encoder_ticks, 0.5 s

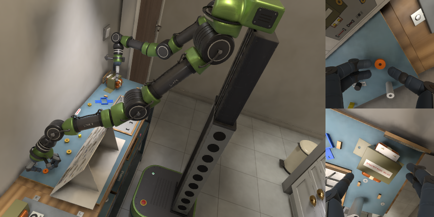R joints 13 31 55 32 -110 56, 604 -279 124, 0 0 -100, 44 -90 0, 110, tips 0 -64 146, 12 63 147, -12 63 147. L joints 25 32 38 -25 -37 -140, 614 501 40, -2 -2 -100, 65 76 -3, 29, tips 0 24 129, 12 -22 131, -12 -22 131. Torso joints 832. Base. Camera 135 1051 1021, 6 -78 -62, -95 -23 21
2190,2401,2670,2416,799,2684,110,0,-64,146,12,63,147,-12,63,147,2336,2415,2483,1767,1623,452,29,0,24,129,12,-22,131,-12,-22,131,832,0,0,2048

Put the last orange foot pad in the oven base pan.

2190,2401,2670,2416,799,2684,110,0,-64,146,12,63,147,-12,63,146,2336,2446,2391,1728,1678,499,29,0,24,129,12,-23,130,-12,-23,130,832,0,0,2048
